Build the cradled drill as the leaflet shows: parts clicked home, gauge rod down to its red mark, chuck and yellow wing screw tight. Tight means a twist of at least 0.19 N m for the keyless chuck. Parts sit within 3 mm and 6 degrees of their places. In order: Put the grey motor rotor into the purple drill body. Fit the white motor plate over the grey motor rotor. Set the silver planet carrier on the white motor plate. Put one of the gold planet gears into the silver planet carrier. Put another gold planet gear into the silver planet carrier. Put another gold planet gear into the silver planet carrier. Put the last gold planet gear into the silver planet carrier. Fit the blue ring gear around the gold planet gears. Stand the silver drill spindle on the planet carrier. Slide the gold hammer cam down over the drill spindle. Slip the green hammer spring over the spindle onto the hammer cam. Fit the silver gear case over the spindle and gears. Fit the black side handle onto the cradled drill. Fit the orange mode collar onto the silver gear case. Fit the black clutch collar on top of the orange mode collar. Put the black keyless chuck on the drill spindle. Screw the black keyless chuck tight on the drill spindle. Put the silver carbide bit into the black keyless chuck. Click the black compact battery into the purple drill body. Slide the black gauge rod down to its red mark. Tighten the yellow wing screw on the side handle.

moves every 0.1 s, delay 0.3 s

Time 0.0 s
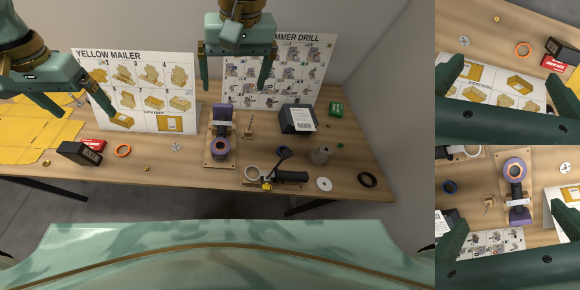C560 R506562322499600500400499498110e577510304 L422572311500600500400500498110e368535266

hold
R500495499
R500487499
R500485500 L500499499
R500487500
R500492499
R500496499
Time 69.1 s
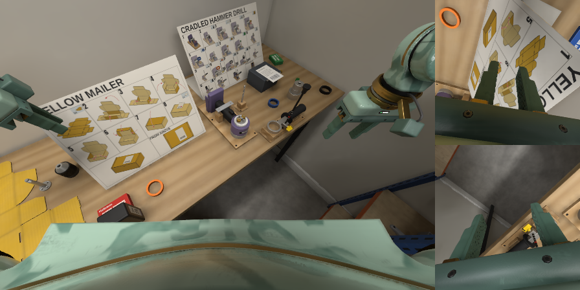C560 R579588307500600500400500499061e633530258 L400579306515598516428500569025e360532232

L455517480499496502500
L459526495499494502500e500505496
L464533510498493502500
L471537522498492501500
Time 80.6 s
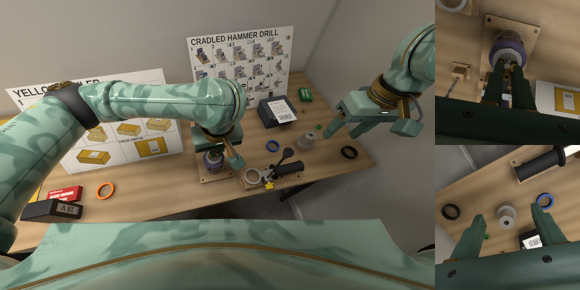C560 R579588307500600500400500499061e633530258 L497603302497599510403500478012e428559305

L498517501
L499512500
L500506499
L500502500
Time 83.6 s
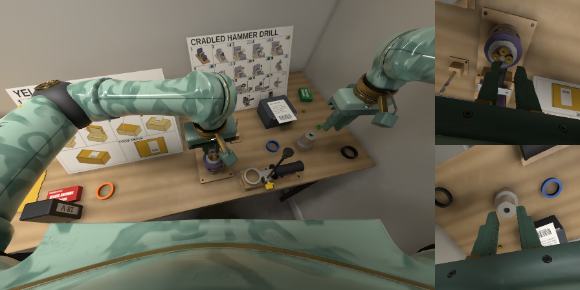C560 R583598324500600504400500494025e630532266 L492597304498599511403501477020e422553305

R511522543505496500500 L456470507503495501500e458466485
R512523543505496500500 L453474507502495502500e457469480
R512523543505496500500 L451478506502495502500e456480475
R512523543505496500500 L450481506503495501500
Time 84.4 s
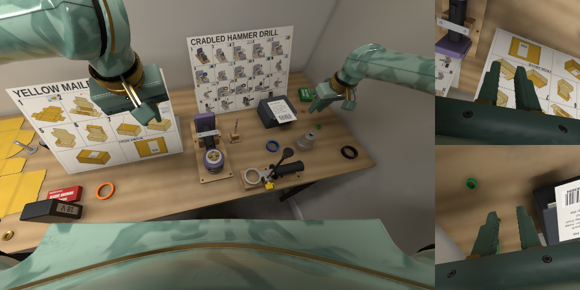C560 R593620360497599514402500482025e616543286 L454573310493598519407501463020e387530289

R506518520504498500500 L446493504503495502500
R503512510 L446495503503494502500
R501506504 L446497504503494502500
L446498504503495502500
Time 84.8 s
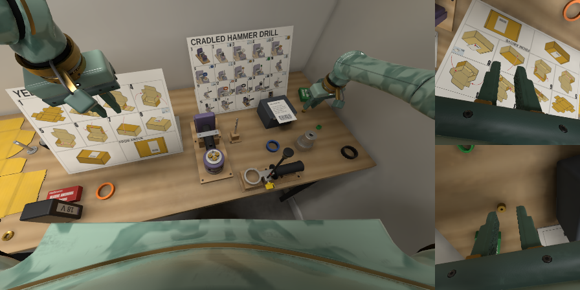C560 R597630372495598519403499478025e606552293 L431569312490597522410501456020e372532272

L446500503503495502500
L446502503503494502500
L447504503503495503500
L447506503503495503500
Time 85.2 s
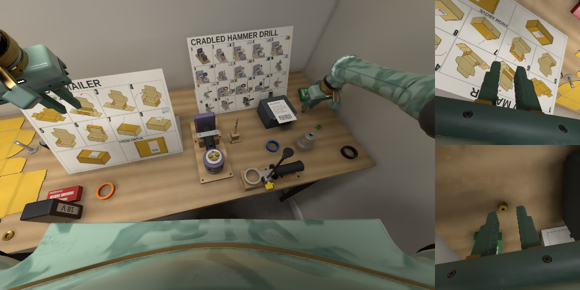C560 R597632374495598520403500478025e604553294 L411568313487596525413501450020e365534258

L448508503503494502500
L448510503503494502500
L448512504503495503500
L448514504503495503500
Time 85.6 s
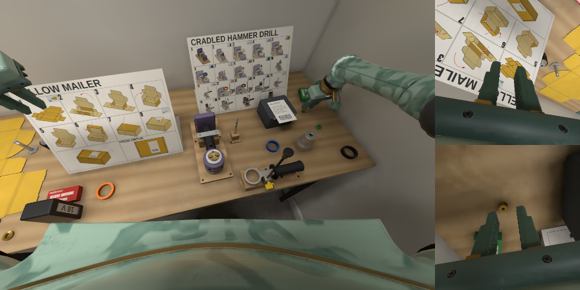C560 R597632374495598520403500478025e604553294 L385571315481594528418501442020e360535238

L449516504503495502500
L451518504503495502500
L452521505503495503500
L453523505503495502500
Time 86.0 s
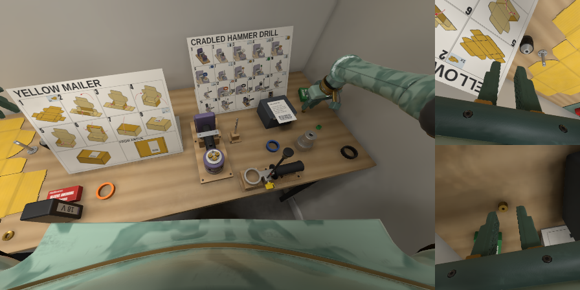C560 R597632374495598520403500478025e604553294 L365576316476593529422500437020e360534231

L455526506
L456528506501499501500
L458531507
L460533508
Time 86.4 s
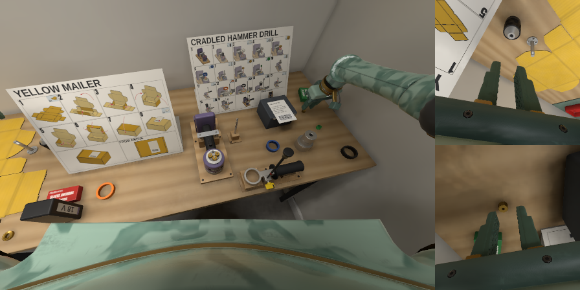C560 R597632374495598520403500478025e604553294 L344585318472591531427500432020e360534228

L462535508
L465536508
L469535509
L474533509
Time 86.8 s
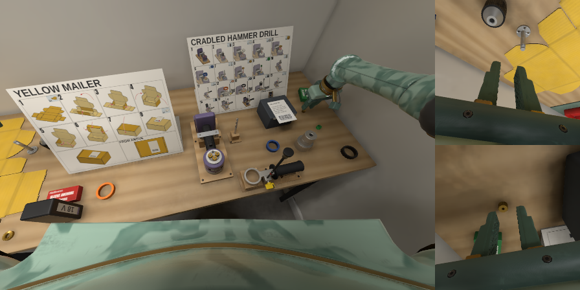C560 R597632374495598520403500478025e604553294 L323601321471591531427500432020e360538236

L482526507
L489517505
L496508503
hold
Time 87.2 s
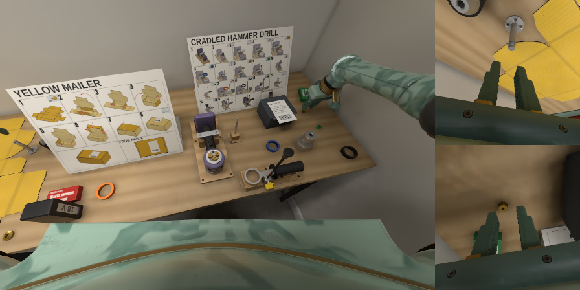C560 R597632374495598520403500478025e604553294 L312614324471591531427500432020e362544247

L501500500
hold
hold
hold
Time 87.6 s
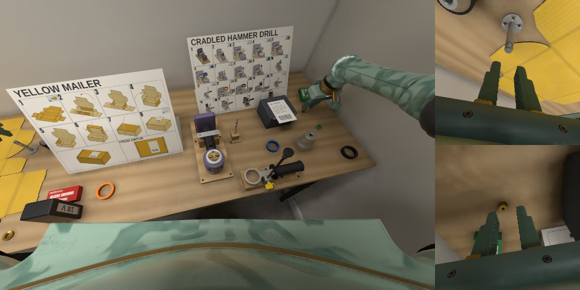C560 R597632374495598520403500478025e604553294 L310617325471591531427500432020e363545249

hold
L501500500
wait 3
R503506501
R505513503500499500500
R504516503
R502515502
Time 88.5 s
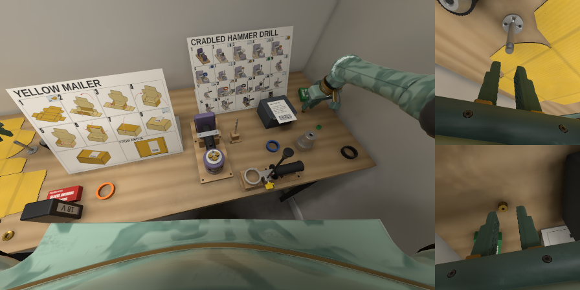C560 R597633374495598520403500478025e604554295 L311617325471591531427500432020e363545249

R502512500
R501509500
R500505500
hold
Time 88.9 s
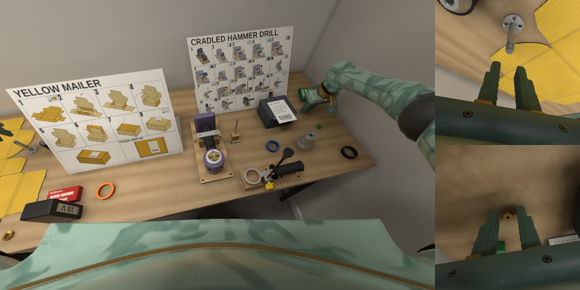C560 R599640375495598520403500477025e599558296 L311617325471591531427500432020e363545249

hold
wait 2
R500501500
R501502500
R501503500
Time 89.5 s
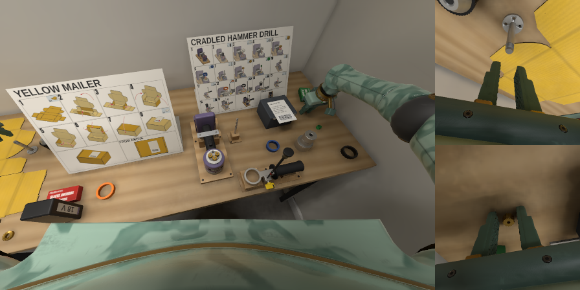C560 R599641375495598520403500477025e598559297 L311617325471591531427500432020e363545249

R500500500
hold
hold
hold
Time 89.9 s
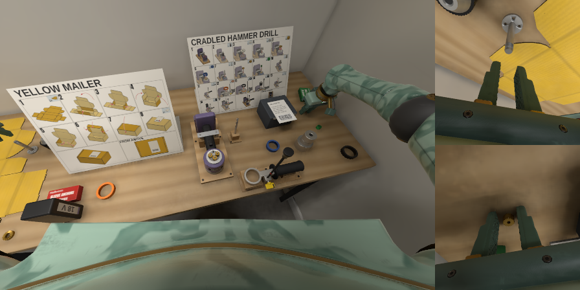C560 R599641375495598520403500477025e598560297 L311617325471591531427500432020e363545249

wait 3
R500499500
hold
hold
R501499500501500500475
hold
hold
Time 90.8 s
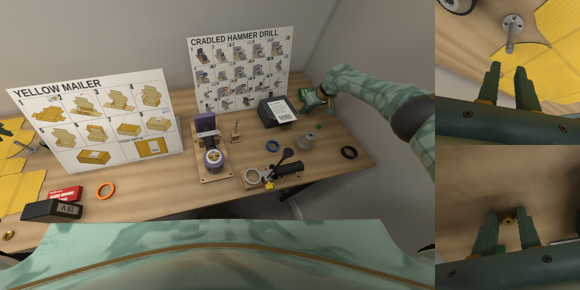C560 R598641375495598520403500477025e598559296 L311617325471591531427500432020e363545249

hold
R499498499
R499490499500498500500
R500480499500496500500
R498474498499490500500
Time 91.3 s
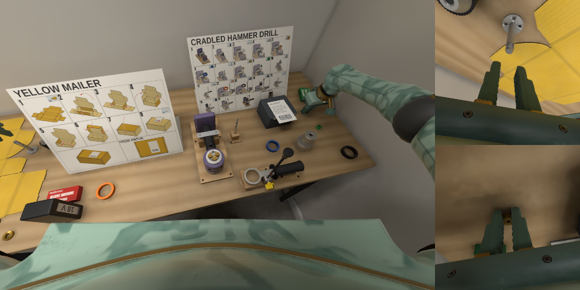C560 R599641375495598521403500477012e599559296 L311617325471591531427500432020e363545249

R495472497499484500500
R492473495500482500500
R490474493500482500500
R487477491500482500500
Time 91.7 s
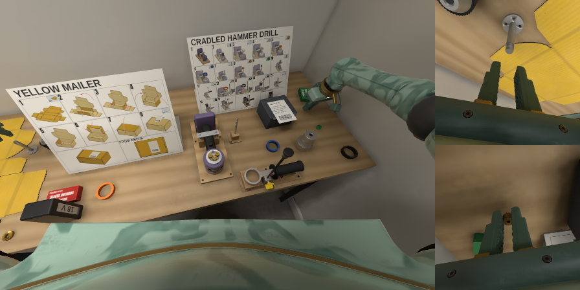C560 R598632375493598520406500466012e603554295 L311617325471591531427500432020e363545249

R484478490500481500500
R482480489499481500500
R480482488499482500500
R479485487499482501500e505491497
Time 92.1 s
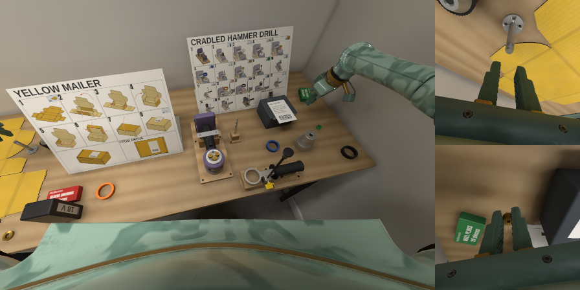C560 R593621372488598518419501442012e609549291 L311617325471591531427500432020e363545249

R478487487500482501500
R477488486500482500500
R477489486500481500500
R476490486499481500500
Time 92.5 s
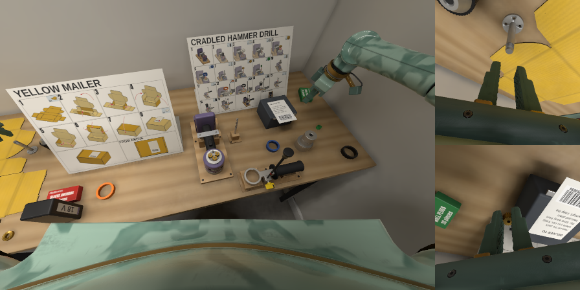C560 R584614367484598513438500421012e612546290 L311617325471591531427500432020e363545249

R476492485499482500500
R476493485500482500500
R476494485500482500500
R476494485499482500500
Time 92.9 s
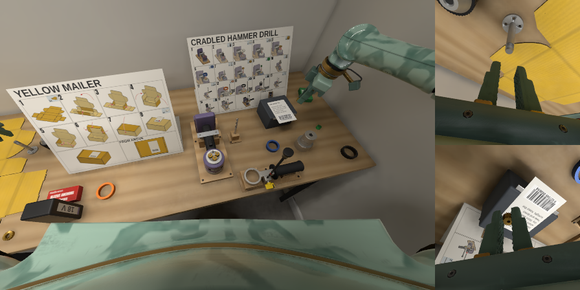C560 R574609361481598508462500407012e612545289 L311617325471591531427500432020e363545249

R476495485499482500500
R476495485500481500500
R476496485500481500500
R476497485500482501500
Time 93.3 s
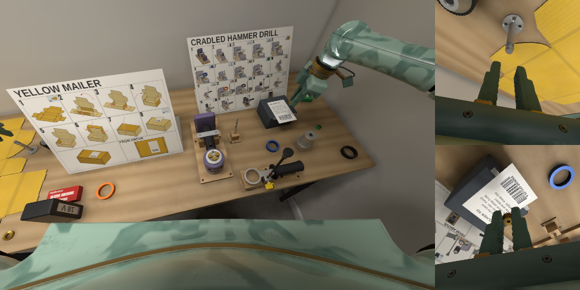C560 R564607354480598502489500401012e611544290 L311617325471591531427500432020e363545249

R476497485500482500500
R476497485499482500500
R476498485499482500500e491496508
R476498485500482500500e490498508
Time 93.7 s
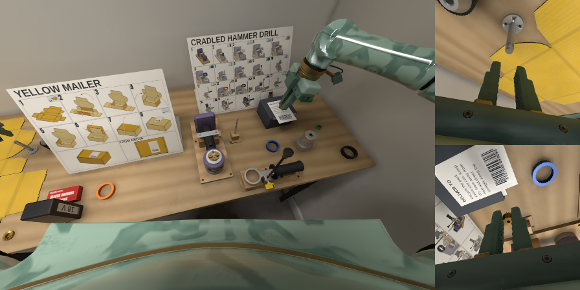C560 R554605349479598498513501401012e610545292 L311617325471591531427500432020e363545249

R476498485500482500500e490500507
R476499484500482500500
R476499485500482500500
R477499485500482500500
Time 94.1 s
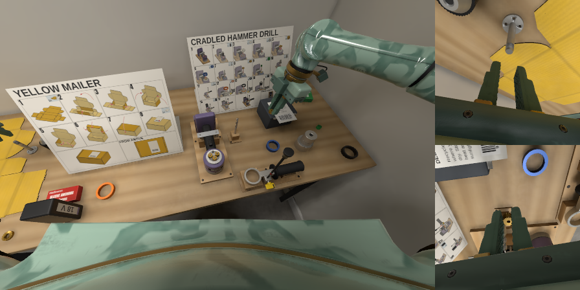C560 R543604341481598491543500410012e604544296 L311617325471591531427500432020e363545249

R477500485500481500500
R477500485499482500500
R476500485499482500500
R476500486500482501500
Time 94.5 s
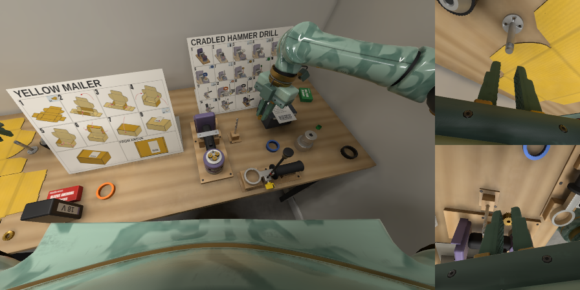C560 R532604335485598487566500425012e599545299 L311617325471591531427500432020e363545249

R477500486500482500500
R477501486500482500500
R477502485500482500500
R477502485500482500500
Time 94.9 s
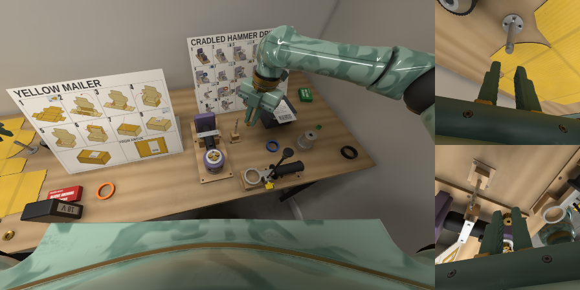C560 R522604329489598482584500446012e591546303 L311617325471591531427500432020e363545249

R477502486500481500500
R477502486500482500500
R479502487500483500500
R487501491500490501500
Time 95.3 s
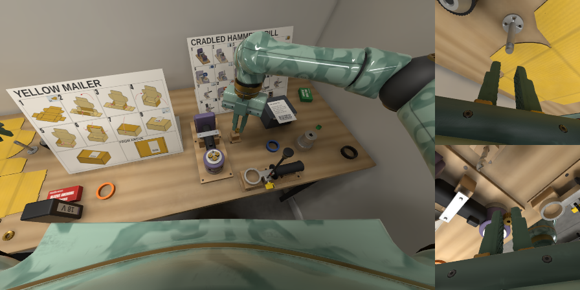C560 R512605322494598480596500472012e581547307 L311617325471591531427500432020e363545249

R496500496500497501500
hold
R501500500500500500500
R498500499500499500500
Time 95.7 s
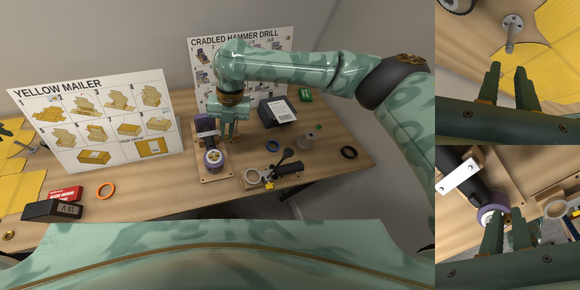C560 R505606318498598479600500491012e576549308 L311617325471591531427500432020e363545249

R490501494500492500500
R482503489500485500500
R478506487500482499500
R479507488501483500500
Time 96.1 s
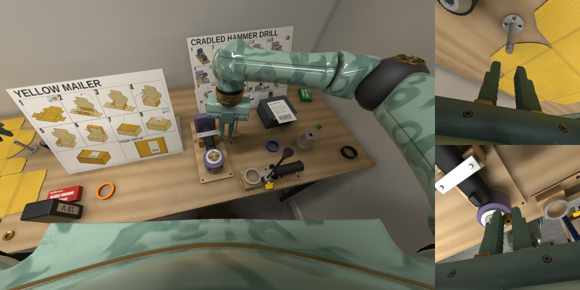C560 R504606317498598479600501493012e574549308 L311617325471591531427500432020e363545249

R485509491501487500500
R493509495500492500500
R498506498
hold
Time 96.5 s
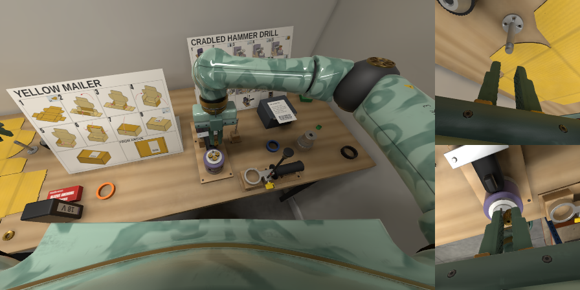C560 R496608313503598479599500516012e566551309 L311617325471591531427500432020e363545249

hold
hold
hold
hold
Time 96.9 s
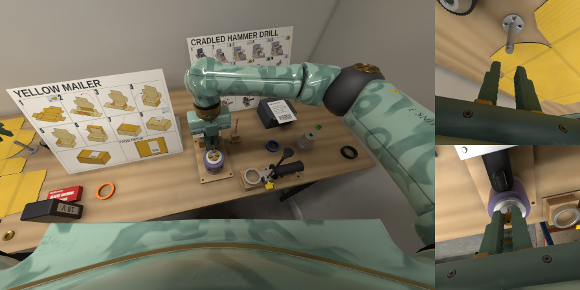C560 R494611311505598480597500523012e563553309 L311617325471591531427500432020e363545249

R501499500
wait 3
R500500499
R500502497
R501503495
R501503496
R501504497
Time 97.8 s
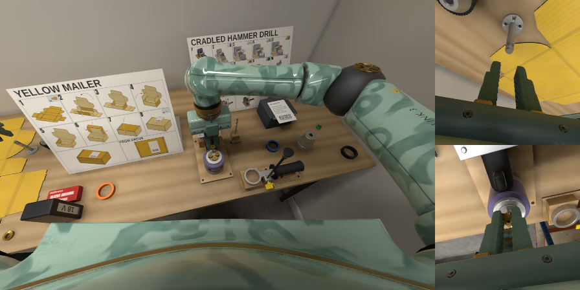C560 R494611311505598480597500523012e563553309 L311617325471591531427500432020e363545249

R500505498
R500505499
R500500500
hold
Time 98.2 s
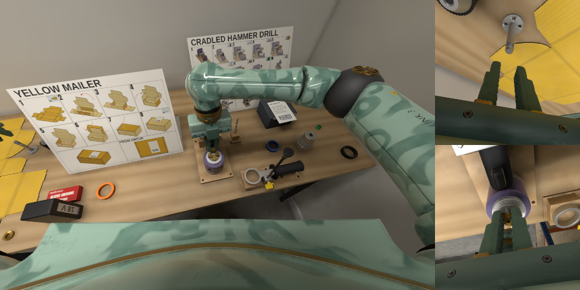C560 R494613310505598480597500523012e563554308 L311617325471591531427500432020e363545249

hold
R500499499
hold
hold
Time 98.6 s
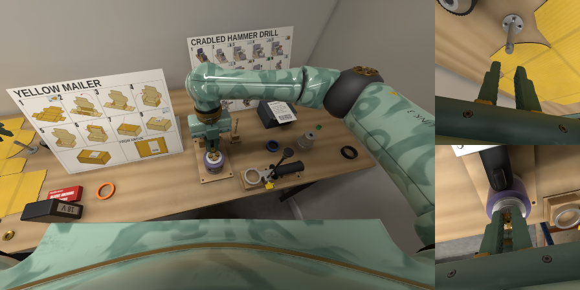C560 R494613310505598480597500523012e563554308 L311617325471591531427500432020e363545249

R500496499
R500493499
hold
R501498500
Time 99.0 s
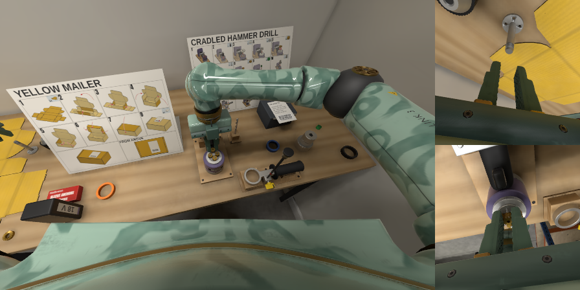C560 R494612310505598480597500523012e563554308 L311617325471591531427500432020e363545249

hold
hold
hold
R500502499501500500500
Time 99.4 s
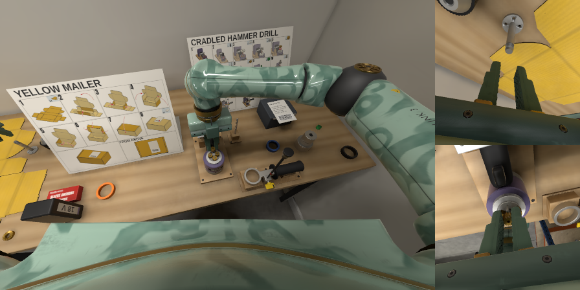C560 R494611310505598480597500523012e563553309 L311617325471591531427500432020e363545249

R500504499
R500505499
R500505500
R500505500
R500500499
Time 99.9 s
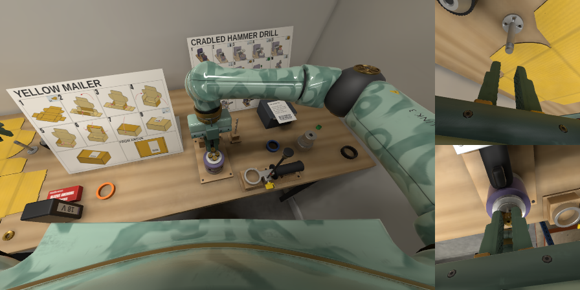C560 R494613310505598480597500523012e563554309 L311617325471591531427500432020e363545249

hold
R500500500
hold
hold
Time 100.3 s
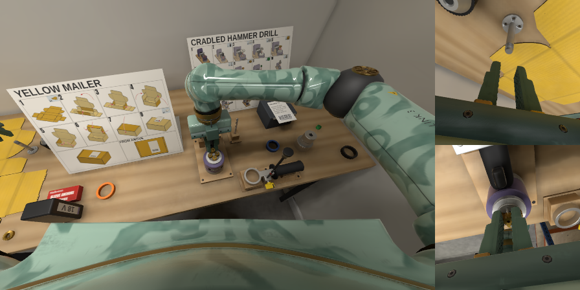C560 R494613310505598481597500523012e563554309 L311617325471591531427500432020e363545249

hold
R500496500
R500493500
R500494499
hold
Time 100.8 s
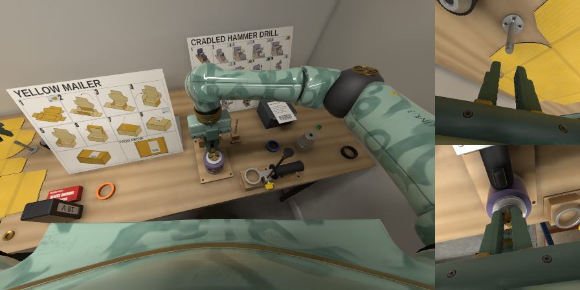C560 R494612310505598480597500523012e563554309 L311617325471591531427500432020e363545249

hold
hold
R500501500
R500503500
R500504500
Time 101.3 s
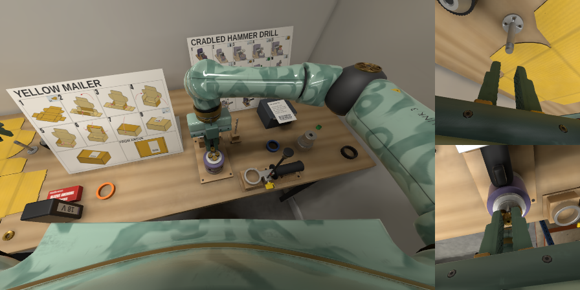C560 R494611310505598480597500523012e563553309 L311617325471591531427500432020e363545249

R501504499500500501500
R501504499
R500504500
R500506500
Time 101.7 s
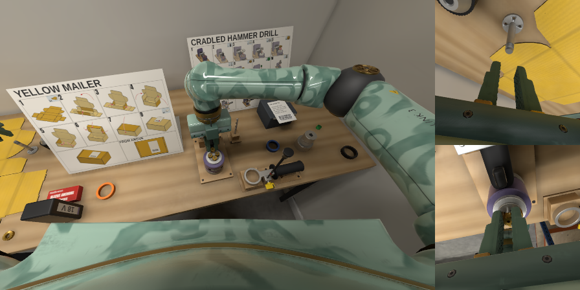C560 R494613310504598480597500523012e563554308 L311617325471591531427500432020e363545249

R500500500
hold
hold
hold
